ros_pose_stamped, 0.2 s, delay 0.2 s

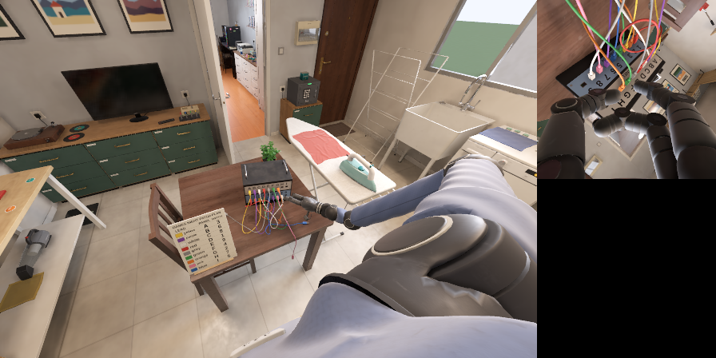R 663 -537 912, 92 31 -25, 1 61 79, 0, tips 0 -20 168, 15 21 178, -15 -25 119. Base. Camera 123 -55 1738, 61 -39 -69, -54 -84 0
pose: {position: {x: 0.6627, y: -0.5372, z: 0.9119}, orientation: {x: 0.244, y: 0.753, z: 0.367, w: 0.490}}
gripper: {position: 0.0000}
thumb: {thumb_x: 0.0000, thumb_y: -0.0201, thumb_z: 0.1683}
index: {index_x: 0.0152, index_y: 0.0209, index_z: 0.1781}
middle: {middle_x: -0.0152, middle_y: -0.0254, middle_z: 0.1190}
base: {forward: 0.0000, left: 0.0000, turn_left: 0.000}

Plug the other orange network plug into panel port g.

pose: {position: {x: 0.6610, y: -0.5211, z: 0.9020}, orientation: {x: 0.540, y: 0.613, z: 0.486, w: 0.312}}
thumb: {thumb_x: 0.0000, thumb_y: -0.0201, thumb_z: 0.1684}
index: {index_x: 0.0152, index_y: 0.0208, index_z: 0.1781}
middle: {middle_x: -0.0152, middle_y: -0.0253, middle_z: 0.1194}
